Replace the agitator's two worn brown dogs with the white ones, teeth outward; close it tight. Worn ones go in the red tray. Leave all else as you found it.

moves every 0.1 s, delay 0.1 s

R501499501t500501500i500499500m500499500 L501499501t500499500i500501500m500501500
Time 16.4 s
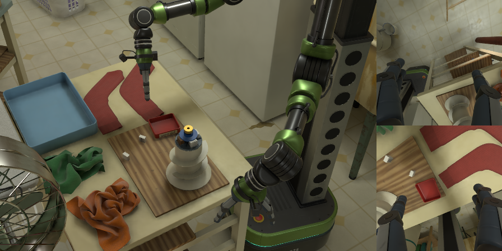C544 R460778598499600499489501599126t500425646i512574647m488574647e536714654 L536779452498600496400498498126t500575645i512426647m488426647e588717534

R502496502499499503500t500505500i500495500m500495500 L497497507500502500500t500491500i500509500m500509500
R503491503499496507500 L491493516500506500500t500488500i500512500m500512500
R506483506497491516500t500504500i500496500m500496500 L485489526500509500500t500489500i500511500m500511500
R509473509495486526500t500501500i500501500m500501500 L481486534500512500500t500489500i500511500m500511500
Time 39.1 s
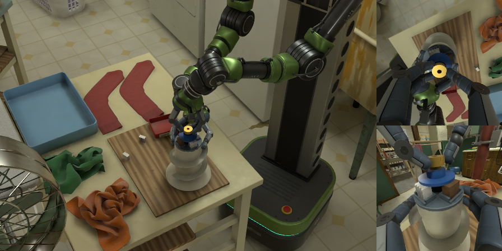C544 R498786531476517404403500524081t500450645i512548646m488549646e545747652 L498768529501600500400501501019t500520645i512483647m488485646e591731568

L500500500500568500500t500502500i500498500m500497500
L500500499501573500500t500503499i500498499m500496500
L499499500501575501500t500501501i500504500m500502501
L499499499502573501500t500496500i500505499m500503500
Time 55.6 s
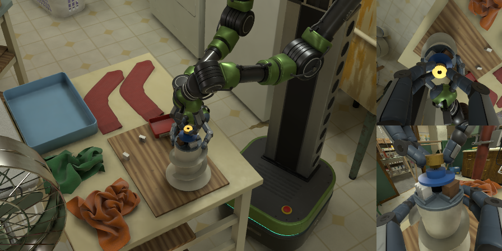C544 R498786531476517404403500524081t500450645i512548646m488549646e545747652 L498768529502600500406502533017t500520644i512486646m488486646e588728564

L499498500499473502500
hold
hold
hold
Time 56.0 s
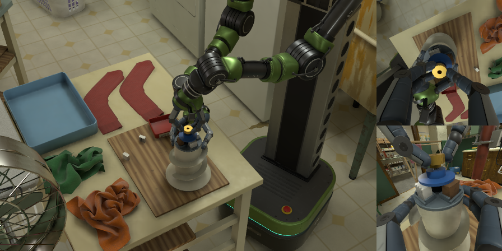C544 R498786531476517404403500524081t500450645i512548646m488549646e545747652 L498767529501600500400501494017t500520644i512486646m488485646e590731568

hold
L501499501500518500500t500492498i500507498m500506498
L501499501500538500500t500497499i500502499m500502499
L501499501500557500500t500501500i500499500m500499500
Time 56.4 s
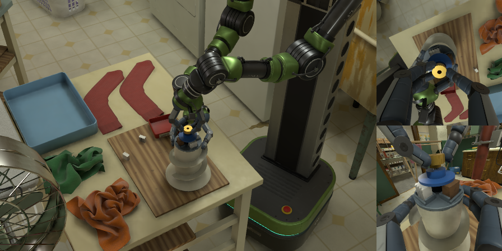C544 R498786531476517404403500524081t500450645i512548646m488549646e545747652 L498767529501600500400501496017t500520644i512486646m488485646e590731568

L501500501501568500500t500502500i500498500m500498500
L501500501501573501500t500503500i500497500m500496500
L500500501501575501500t500499500i500501500m500500501
L500499500502572501500t500493498i500506498m500505499
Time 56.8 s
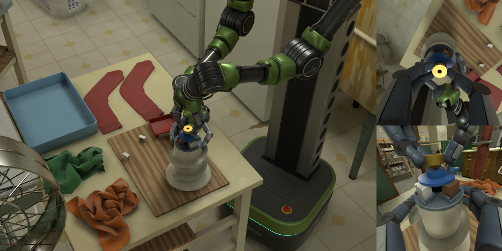C544 R498786531476517404403500524081t500450645i512548646m488549646e545747652 L498768529502600499419502558023t500523645i512483647m488483646e586726562

L499499501502563501500t500489497i500511497m500509498
L500498501502528501500t500488496i500511496m500509496
L500498502501489501500t500493498i500507498m500505498
L500498501500455500500t500493498i500508498m500506498
